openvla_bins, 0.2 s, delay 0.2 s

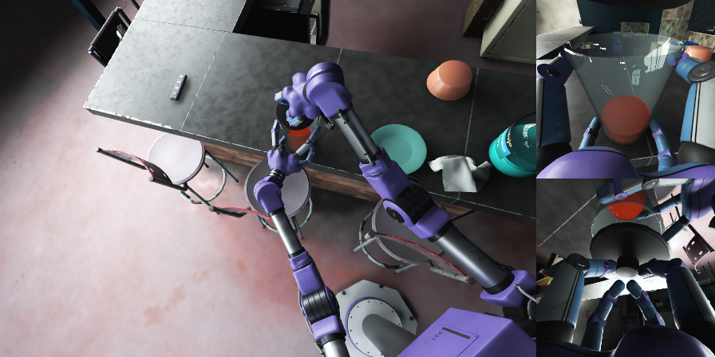R 84 -249 958, -20 -9 97, -97 -9 -21, 29, tips 0 -33 178, 31 9 176, 0 15 169, -15 0 169. L 116 -165 1112, 44 -81 38, 57 -7 -82, 162, tips 0 100 179, 99 -3 180, 2 -82 179, -82 -1 179. Camera 1096, -15 -33 -93

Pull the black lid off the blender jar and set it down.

128 128 128 128 128 128 19 128 128 128 128 127 128 128 128 128 128 128 128 128 128 128 128 128 128 192 128 128 128 129 128 128 127 129 127 128 128 128
